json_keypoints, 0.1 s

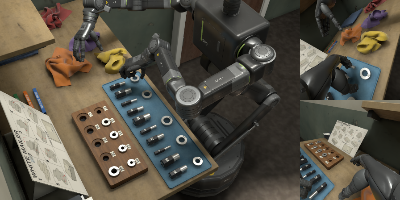R 526 -273 169, -3 46 -89, 93 34 15, 96, tips 15 -12 123, 21 106 124, 4 106 125, -13 107 122, -28 104 102. L 383 -152 69, 2 -1 -100, -82 57 -2, 60, tips 15 -9 125, 24 -84 126, 6 -84 125, -10 -40 66, -22 -39 59. Base. Camera 920 840 1227, -35 -55 -76, -86 51 3
{"right": {"points": [528.9, -328.2, 275.6, 471.9, -292.6, 160.5, 579.8, -253.5, 177.6], "thumb": [15.0, -12.0, 123.1], "index": [21.1, 105.7, 124.2], "middle": [4.0, 106.3, 125.3], "ring": [-12.5, 106.7, 121.6], "little": [-28.2, 104.4, 102.2]}, "left": {"points": [380.7, -151.1, 189.0, 350.6, -129.5, 68.1, 415.9, -174.9, 69.9], "thumb": [15.4, -9.4, 124.5], "index": [24.2, -83.7, 125.7], "middle": [5.9, -84.1, 125.4], "ring": [-9.9, -40.1, 65.9], "little": [-21.6, -38.6, 59.0]}, "base": [0.0, 0.0, 0.000]}

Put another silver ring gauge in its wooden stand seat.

{"right": {"points": [528.9, -327.9, 275.1, 471.9, -292.5, 159.9, 579.8, -253.3, 177.0]}, "left": {"points": [362.3, -175.0, 175.6, 332.1, -153.2, 54.7, 397.2, -199.1, 56.5], "thumb": [15.3, -9.5, 124.5], "index": [24.1, -84.4, 125.7], "middle": [5.9, -84.9, 125.4], "ring": [-10.0, -40.2, 65.3], "little": [-20.5, -38.0, 58.3]}, "base": [0.0, -0.1, 0.000]}
